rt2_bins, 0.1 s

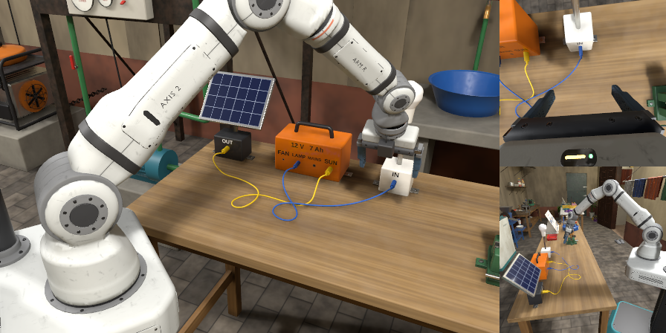R 736 41 155, 30 21 -93, 58 -81 0, 110. Base. Camera 26 -651 675, 40 78 -48, 89 -46 -2

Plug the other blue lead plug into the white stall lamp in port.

1 128 128 128 128 128 128 0 128 128 128
